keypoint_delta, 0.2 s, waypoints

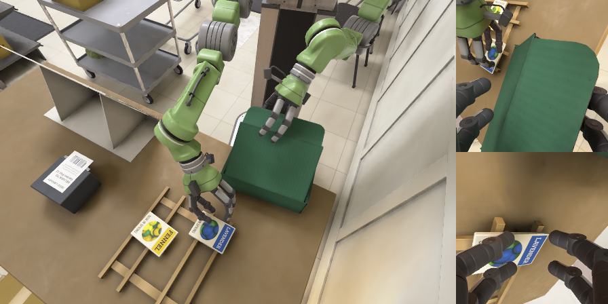R -24 621 210, 35 81 -47, 91 -42 -4, 35, tips 19 -25 147, 18 26 147, -18 25 146, -18 -25 147. L 106 521 415, -50 73 -46, 1 54 84, 86, tips 19 52 147, 18 -51 147, -18 -51 147, -18 51 147. Base. Camera 1460, 0 84 54, 100 0 0

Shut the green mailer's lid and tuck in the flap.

R500500500494501500502498498t500500500i500500500m500500501r500500500 L518457515513511522514518500t500505500i500495500m500495500r500505500 B500500500
